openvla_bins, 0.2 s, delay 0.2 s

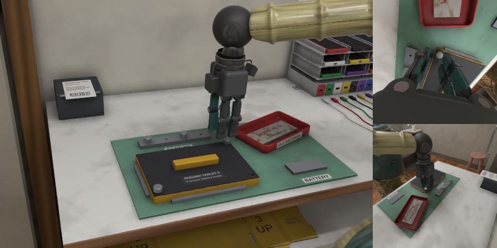R 85 4 936, -5 88 47, 38 45 -81, 30. Camera 513, 5 -88 -47

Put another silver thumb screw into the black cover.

104 126 138 128 106 116 68
